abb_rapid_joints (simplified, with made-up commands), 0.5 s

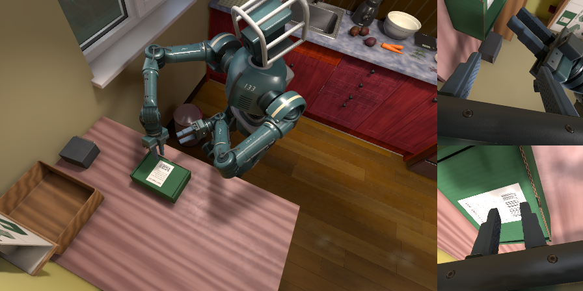R joints 92 22 -98 85 94 -62 -48, 524 -5 132, 13 32 -94, -92 -31 -23, 25. L joints 76 7 -120 124 -12 -112 30, 400 -25 149, 97 -15 -16, 18 10 98, 70. Torso joints 446. Base. Camera 656 506 1047, -36 -38 -85, -82 57 9
T_ROB_R: MoveAbsJ [91.6,22.1,-98.4,85.4,94.2,-62.4,-47.8], v10, fine, tool0;
T_ROB_R: g_MoveTo 25.1;
T_ROB_L: MoveAbsJ [76.3,6.8,-119.8,124.3,-12.2,-112.2,29.6], v10, fine, tool0;
T_ROB_L: g_MoveTo 69.9;
Set_torso [446.2];
Set_base [0.0,0.0,0.0];

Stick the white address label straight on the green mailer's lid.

T_ROB_R: MoveAbsJ [97.3,31.6,-98.0,88.2,99.0,-67.5,-40.7], v200, fine, tool0;
T_ROB_R: g_MoveTo 59.9;
T_ROB_L: MoveAbsJ [76.5,6.8,-119.6,124.5,-12.0,-112.3,29.5], v10, fine, tool0;
Set_torso [444.4];
Set_base [0.0,-0.2,0.0];
